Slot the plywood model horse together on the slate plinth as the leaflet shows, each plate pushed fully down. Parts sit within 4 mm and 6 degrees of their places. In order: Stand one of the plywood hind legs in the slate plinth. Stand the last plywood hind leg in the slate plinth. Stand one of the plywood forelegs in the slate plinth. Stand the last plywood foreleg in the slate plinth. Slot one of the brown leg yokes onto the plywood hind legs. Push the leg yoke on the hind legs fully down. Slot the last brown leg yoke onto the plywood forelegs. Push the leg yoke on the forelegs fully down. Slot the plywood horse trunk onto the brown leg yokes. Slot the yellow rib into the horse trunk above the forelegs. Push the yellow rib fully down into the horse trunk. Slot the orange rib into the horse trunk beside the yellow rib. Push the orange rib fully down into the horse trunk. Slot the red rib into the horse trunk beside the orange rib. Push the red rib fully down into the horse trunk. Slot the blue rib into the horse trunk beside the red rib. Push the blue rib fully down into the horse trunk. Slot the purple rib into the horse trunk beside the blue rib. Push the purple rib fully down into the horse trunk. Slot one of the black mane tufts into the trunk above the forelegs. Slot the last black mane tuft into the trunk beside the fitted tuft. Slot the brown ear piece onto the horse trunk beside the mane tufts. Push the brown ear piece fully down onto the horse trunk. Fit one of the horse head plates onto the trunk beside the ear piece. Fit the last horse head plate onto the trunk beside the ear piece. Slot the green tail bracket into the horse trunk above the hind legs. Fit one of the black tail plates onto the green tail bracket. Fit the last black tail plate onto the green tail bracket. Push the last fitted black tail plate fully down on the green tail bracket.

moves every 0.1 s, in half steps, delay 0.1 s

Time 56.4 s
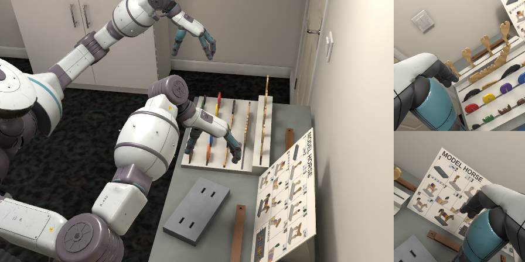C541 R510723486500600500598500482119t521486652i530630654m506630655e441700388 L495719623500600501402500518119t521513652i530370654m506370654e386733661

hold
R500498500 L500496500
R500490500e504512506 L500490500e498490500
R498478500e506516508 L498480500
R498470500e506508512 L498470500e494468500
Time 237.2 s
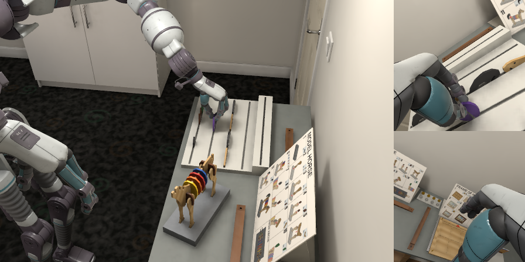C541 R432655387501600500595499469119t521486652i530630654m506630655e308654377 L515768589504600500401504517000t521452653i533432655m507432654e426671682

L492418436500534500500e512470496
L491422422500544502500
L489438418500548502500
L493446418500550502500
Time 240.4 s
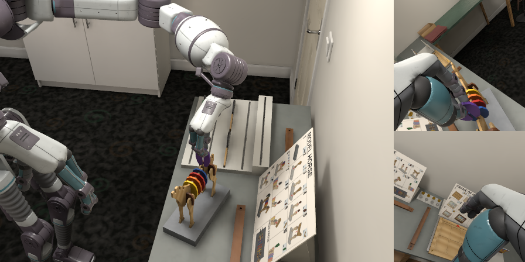C541 R432655387501600500595499469119t521486652i530630654m506630655e308654377 L504725492499600497549503587000t521452653i533432655m508432654e463664609

L498506504498500504500
L500508502
L500510498
L500512498
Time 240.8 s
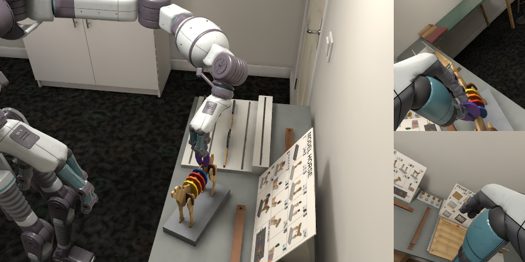C541 R432654387501600500595499469119t521486652i530630654m506630655e308654377 L503726493497600496549505587000t521452653i533432655m508432654e463666610

L500512498
L500512500
L500512500
L500512500
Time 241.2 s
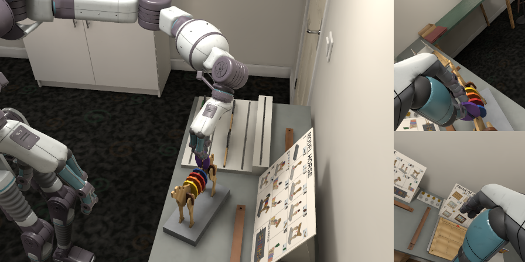C541 R432655387501600500595499469119t521486652i530630654m506630655e308654377 L503728493497600496549505587000t521452653i533432655m508432654e463667609

L500512500
L500512500
L500512500
L500512500
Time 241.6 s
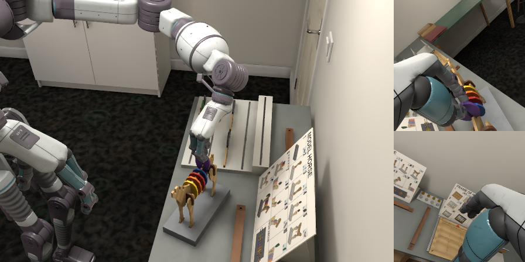C541 R432655387501600500595499469119t521486652i530630654m506630655e308654377 L504731493497600496549505587000t521452653i533432655m508432654e462668609

L500514500
L500514500
L500512500
L500510500e500498502
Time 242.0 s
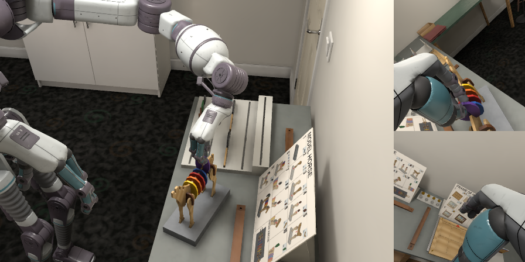C541 R432655387501600500595499469119t521486652i530630654m506630655e308654377 L503733493497600496549505587000t521452653i533432655m508432654e462670609

L500510500
L500512500
L500514500
L500512500
